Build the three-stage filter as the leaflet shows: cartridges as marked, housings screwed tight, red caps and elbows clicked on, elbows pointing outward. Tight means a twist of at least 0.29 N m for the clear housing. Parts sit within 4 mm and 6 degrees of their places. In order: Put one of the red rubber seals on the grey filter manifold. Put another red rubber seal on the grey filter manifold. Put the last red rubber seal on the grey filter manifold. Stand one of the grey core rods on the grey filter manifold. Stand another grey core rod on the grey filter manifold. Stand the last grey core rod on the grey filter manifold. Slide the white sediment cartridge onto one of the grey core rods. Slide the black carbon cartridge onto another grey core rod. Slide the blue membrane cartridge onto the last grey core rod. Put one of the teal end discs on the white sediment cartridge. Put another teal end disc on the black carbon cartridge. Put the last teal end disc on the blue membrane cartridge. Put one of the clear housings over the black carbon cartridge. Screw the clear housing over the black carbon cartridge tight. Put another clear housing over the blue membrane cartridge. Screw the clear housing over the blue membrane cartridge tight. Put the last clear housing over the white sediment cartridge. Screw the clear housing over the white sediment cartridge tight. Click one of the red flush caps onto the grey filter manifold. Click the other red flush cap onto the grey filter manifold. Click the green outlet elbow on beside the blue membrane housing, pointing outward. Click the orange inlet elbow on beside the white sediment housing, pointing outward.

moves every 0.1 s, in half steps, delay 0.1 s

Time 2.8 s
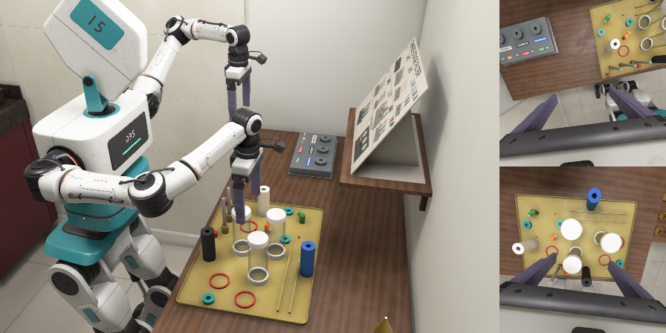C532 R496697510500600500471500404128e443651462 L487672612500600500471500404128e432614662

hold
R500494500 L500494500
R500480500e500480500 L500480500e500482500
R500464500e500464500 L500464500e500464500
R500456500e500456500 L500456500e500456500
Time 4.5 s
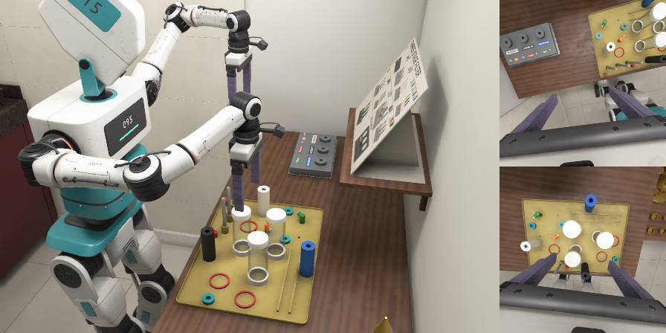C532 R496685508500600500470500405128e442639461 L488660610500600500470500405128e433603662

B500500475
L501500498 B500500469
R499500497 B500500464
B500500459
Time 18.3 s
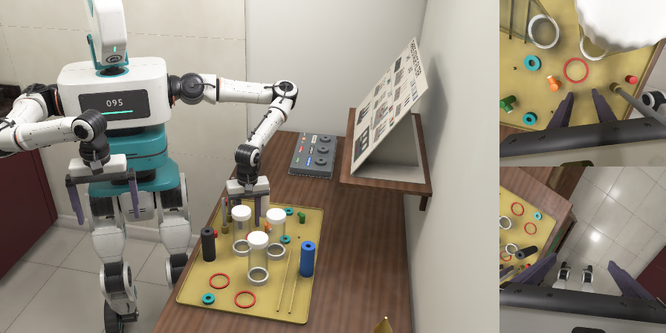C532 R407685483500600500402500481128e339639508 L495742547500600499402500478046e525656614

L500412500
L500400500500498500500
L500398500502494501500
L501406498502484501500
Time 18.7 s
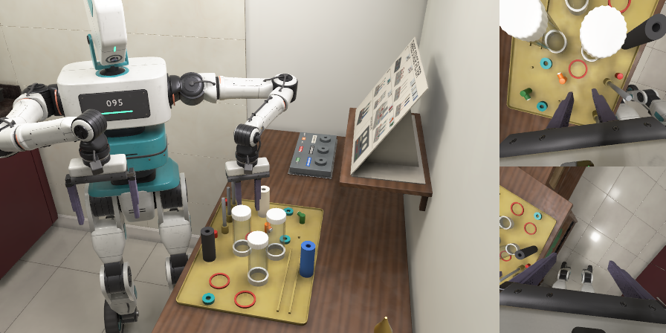C532 R407685483500600500402500481128e339639508 L495721547501600499403500477046e525649616

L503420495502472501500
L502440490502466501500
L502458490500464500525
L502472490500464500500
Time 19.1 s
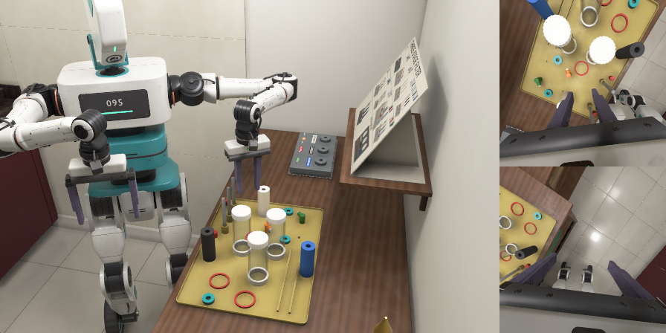C532 R407685483500600500402500481128e339639508 L495705546500600499408500460046e525650614

L503478493502462501500
L503482493502462501500
L504486491500464500500
L502488490500464500500
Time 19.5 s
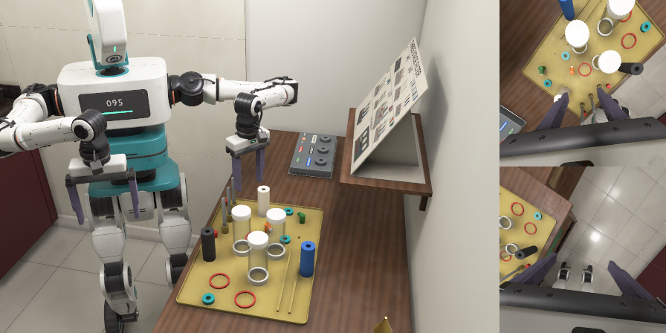C532 R407685483500600500402500481128e339639508 L496700544500600500426500433071e525652610

L502490492500464500500e502500492
L502494490500464500500e502496492
L504494491500464500500e501500494
L503496493500464500500
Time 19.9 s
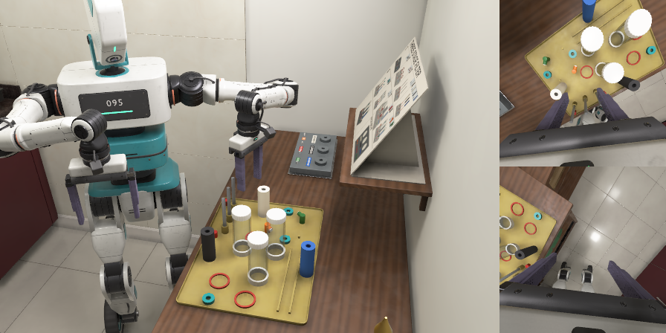C532 R407685483500600500402500481128e339639508 L497698542500600500444500417071e525652608

L503498493500464500500
L504498491500464500500
L502498490500464500500
L502498492498464499500
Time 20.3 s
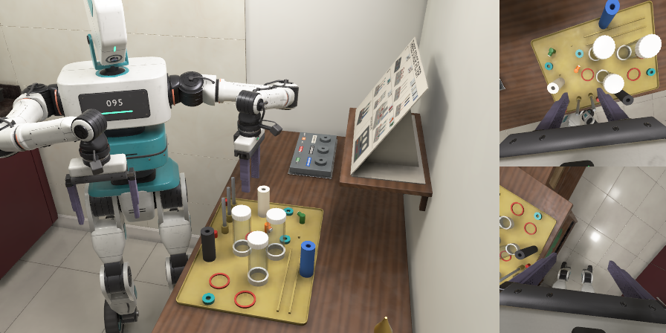C532 R407685483500600500402500481128e339639508 L497697540500600500470500405071e525653606

L502500492498464499500
L504500491500464500500
L504500491500464500500
L503500493500464500500
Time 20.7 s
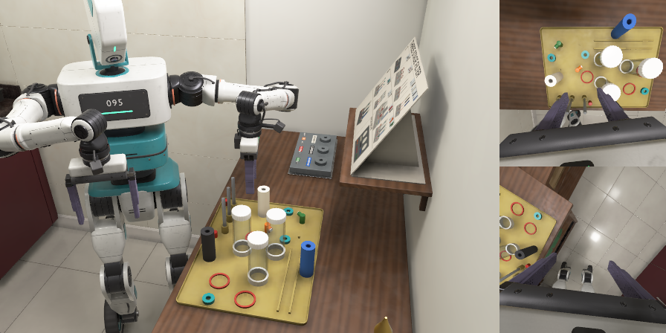C532 R407685483500600500402500481128e339639508 L498697538500600500498500400071e525654604

L502500492500464500500
L502502490500464500500
L504502491500464500500
L503502493500464500500
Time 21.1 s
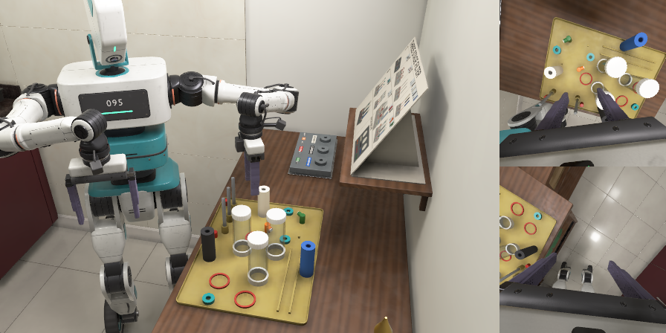C532 R407685483500600500402500481128e339639508 L499697536500600500526500403071e525655602

L502504492500464500500
L502506490500466500500
L504508491500466500500
L503512493498470499500
